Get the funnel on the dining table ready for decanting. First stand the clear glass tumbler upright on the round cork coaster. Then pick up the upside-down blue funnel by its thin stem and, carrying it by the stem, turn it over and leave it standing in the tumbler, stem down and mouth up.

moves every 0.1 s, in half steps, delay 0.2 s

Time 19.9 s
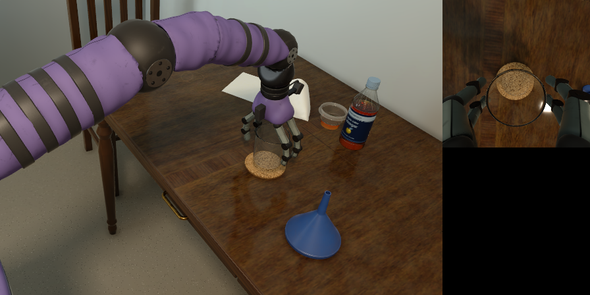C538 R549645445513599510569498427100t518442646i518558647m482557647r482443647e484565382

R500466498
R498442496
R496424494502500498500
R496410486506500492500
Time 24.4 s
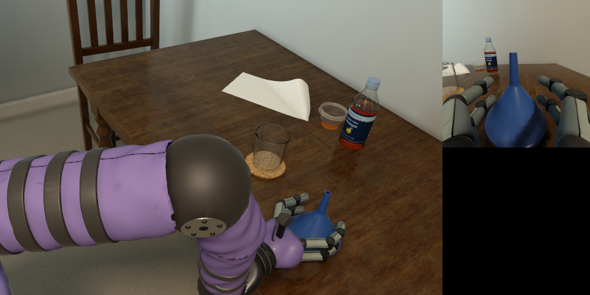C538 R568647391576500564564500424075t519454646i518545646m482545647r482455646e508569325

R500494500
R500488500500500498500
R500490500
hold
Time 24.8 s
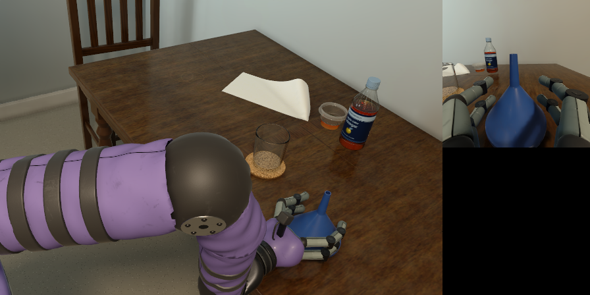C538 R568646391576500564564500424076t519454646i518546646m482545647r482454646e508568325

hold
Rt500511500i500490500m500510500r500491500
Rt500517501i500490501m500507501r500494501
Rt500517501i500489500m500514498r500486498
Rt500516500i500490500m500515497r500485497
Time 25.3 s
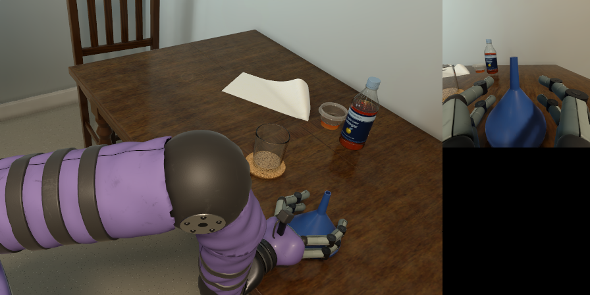C538 R568646391576499564564500424071t519457646i518544646m482548647r482452647e507568325

Rt500512500i500490500m500515497r500485497
Ri500490500m500515496r500486496
Ri500490500m500512497r500489497
Ri500490499m500509497r500491497
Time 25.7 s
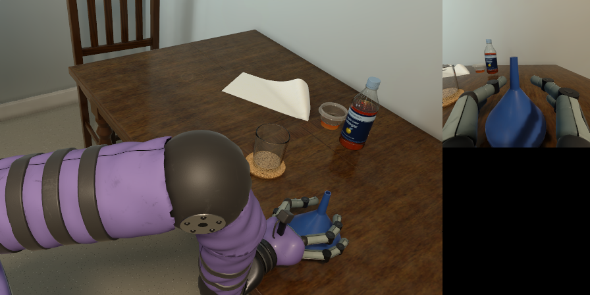C538 R568646391576499564564500424036t519479647i518531647m482565645r482435645e507568325

Ri500490499m500507498r500493498
Ri500490499m500506499r500495499
Ri500490498m500505498r500496499
Ri500490498m500505498r500496499
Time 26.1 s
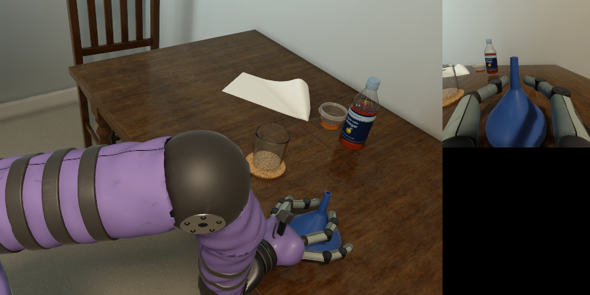C538 R568646391576499564564500424021t519482647i518519646m482578641r482423641e507568325

Rt500501499i500490497m500505498r500496499
Rt500503498i500490497r500496499
Rt500506497i500489496m500504499r500496499
Rt500509496i500489496m500504499r500496499
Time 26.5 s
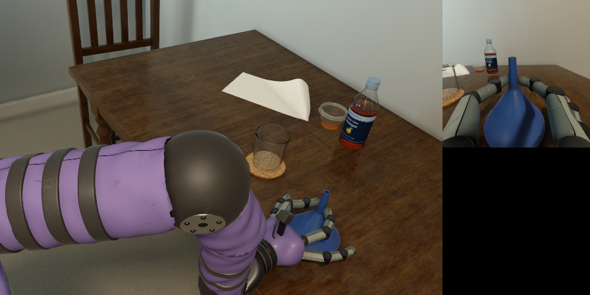C538 R568646391576499564564500424014t519480648i518510645m482584639r482418640e507568325

R500496500t500512495i500488495m500504498r500496498
R500484500t499515494m500505497r500495498
R500466500498500500500e488462506
R498442502494500496500
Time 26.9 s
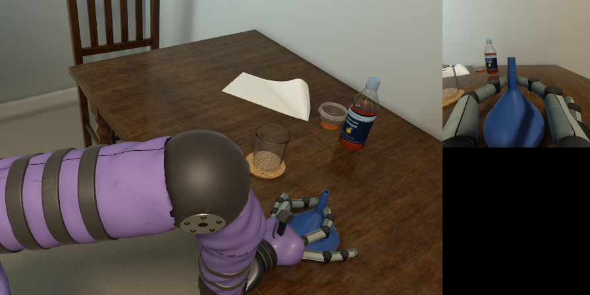C538 R569645391576499564564500424013t519480646i518508645m482590637r482413638e507567325

R498428506490500490500
R498436508482500484500
R496450510476500480500
R496464512474500476500
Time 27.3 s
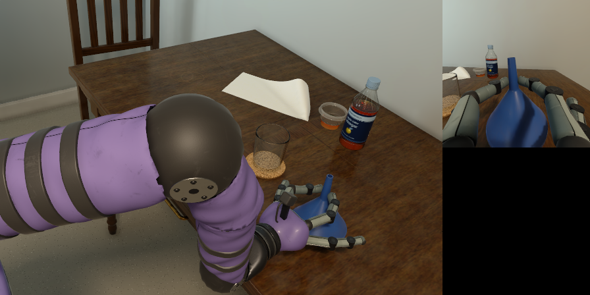C538 R568634392576499565564494424012t517482646i518510646m482593635r482409637e503557326

R496470512472500473500
R496476512472500475500
R496478512474500476500
R496480514474500476500
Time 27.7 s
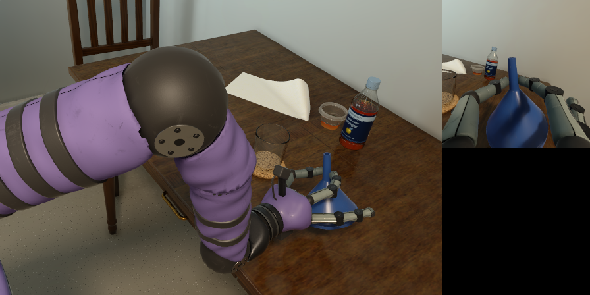C538 R568625394576499565561468427012t517482646i518510646m482593635r482409637e499549331

R496482514472500475500
R494482516472500473500
R494482516474502474500
R494484516474502476500
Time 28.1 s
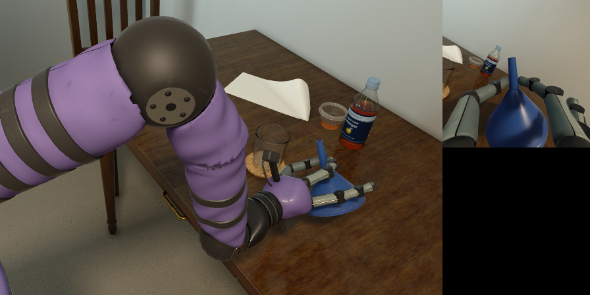C538 R567621397576498565553444437012t517482646i518510646m482593635r482409637e496545337

R494484520474500476500
R494486520472500475500
R494488520472502475500
R492490520474502476500
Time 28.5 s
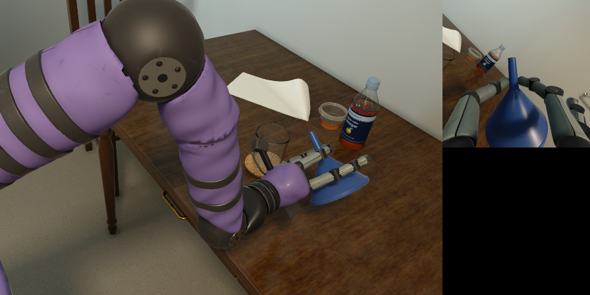C538 R565618400576496565541425448012t517482646i518510646m482593635r482409637e493542343

R492490520474500476500
R494490520472500475500
R494492520472502475500
R492494522474502474500
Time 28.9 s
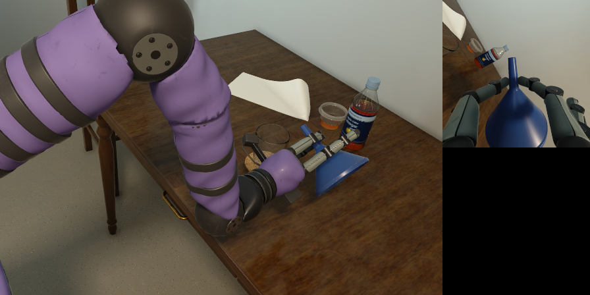C538 R564615405575495566525410465012t517482646i518510646m482593635r482409637e490541349

R492494524474502474500
R494494522474502476500
R492494522474502476500
R492496522472502475500
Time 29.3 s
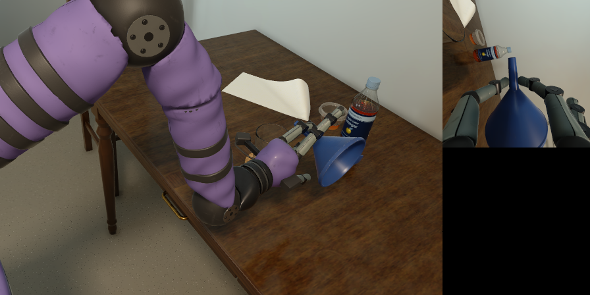C538 R562614410575494566504401487012t517482646i518510646m482593635r482409637e487540355

R492496524472500475500
R492496522474502474500
R492498522474502474500
R492498522474502476500
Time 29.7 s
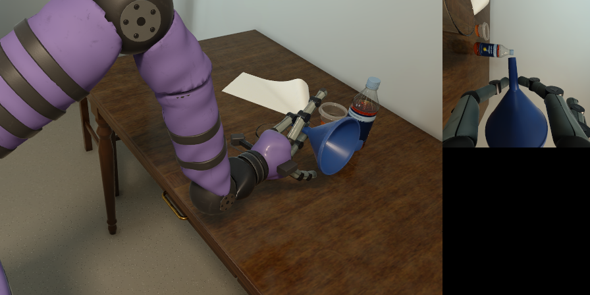C538 R560613415574494567485401508012t517482646i518510646m482593635r482409637e484540361

R492496522474502476500
R492496522474502476500
R494498522474502474500
R494498522474502474500e479506534
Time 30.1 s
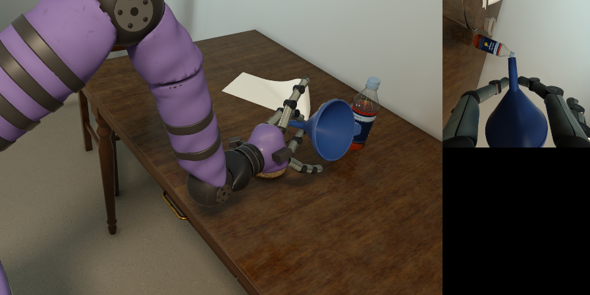C538 R559612420574493567466410527012t517482646i518510646m482593635r482409637e481541367

R492496522474504476500
R490496524474504476500
R492498522474504474500
R494500522472502473500
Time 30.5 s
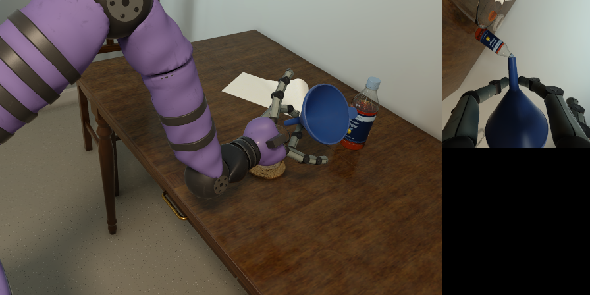C538 R557612425573492567451425544012t517482646i518510646m482593635r482409637e476542374

R492498524474502476500
R492498524474504476500
R492498522474504474500
R492500522474502474500
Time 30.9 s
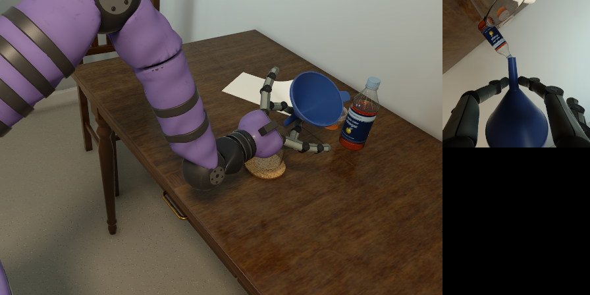C538 R555611430573491568439446558012t517482646i518510646m482593635r482409637e472543380

R494500524474504476500
R489502530474504476500
R487504532474504474500
R485512540476504476500
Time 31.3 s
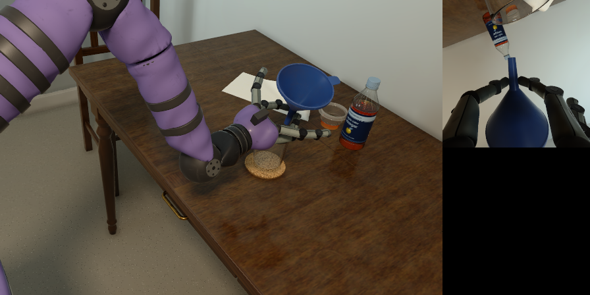C538 R554611435573490568432472568012t517482646i518510646m482593635r482409637e467546386

R483522546478502480500
R487530538488502488500
R494536520496502496500
R496524508
